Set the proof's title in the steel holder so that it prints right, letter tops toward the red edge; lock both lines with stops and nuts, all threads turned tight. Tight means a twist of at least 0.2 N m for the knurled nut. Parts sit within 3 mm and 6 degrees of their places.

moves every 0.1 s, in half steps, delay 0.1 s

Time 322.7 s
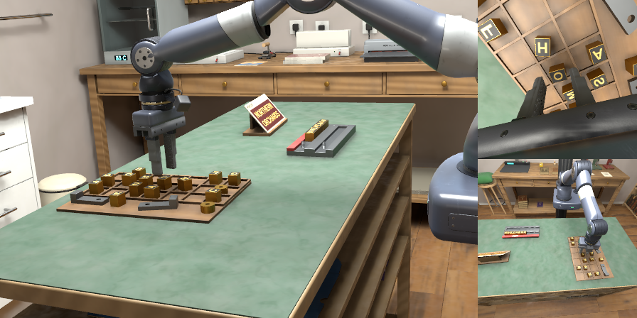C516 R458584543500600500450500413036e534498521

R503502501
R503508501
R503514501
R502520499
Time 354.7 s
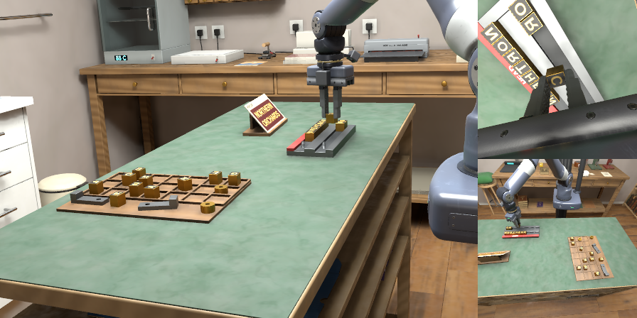C516 R556579629500600500583500444023e586477562

R517506526501476502500
R508504512501488502500
R503502503
hold
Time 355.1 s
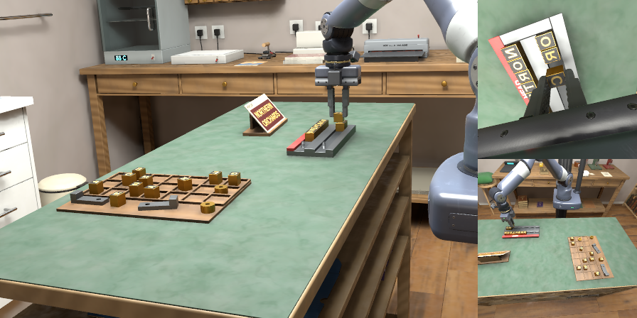C516 R561580636500600500593500464023e588482567

hold
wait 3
R499498496
hold
hold
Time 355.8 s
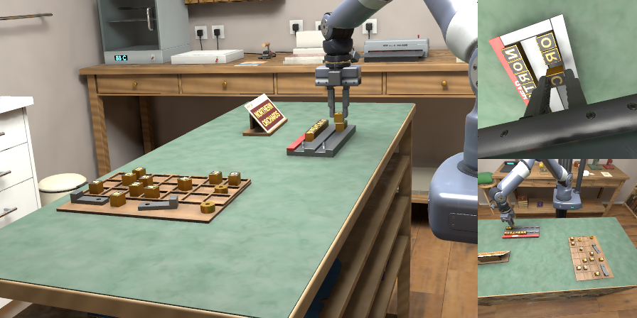C516 R561581636500600500593500463023e588482567

hold
R500502500499498498500
R500508500499496498500
R500516500
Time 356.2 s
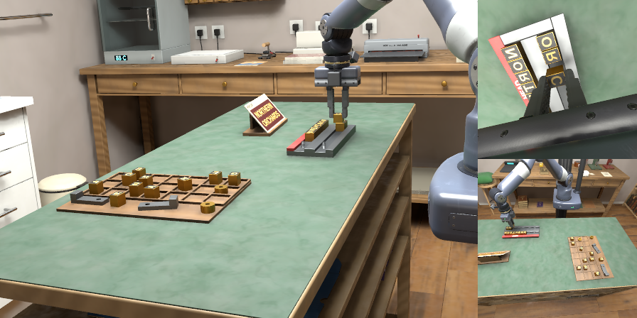C516 R561581636500600500593500464023e587482567

R502518499
R502518499
R503516501
R503514501
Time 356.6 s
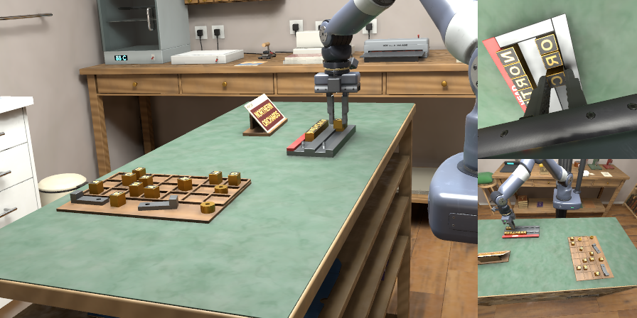C516 R561585637501600500594499465023e587484569

R503510501
R503506501
R503504501
hold
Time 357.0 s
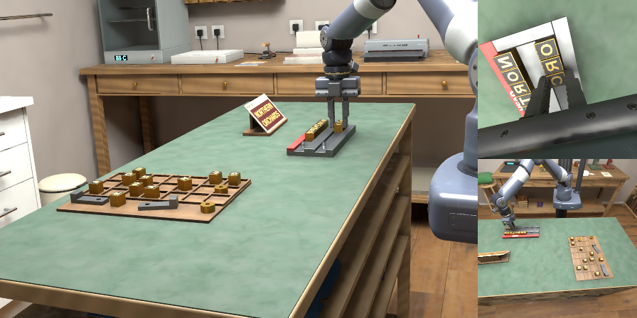C516 R561588637501600500594499465023e587486570

hold
R499500498500500500510
hold
hold
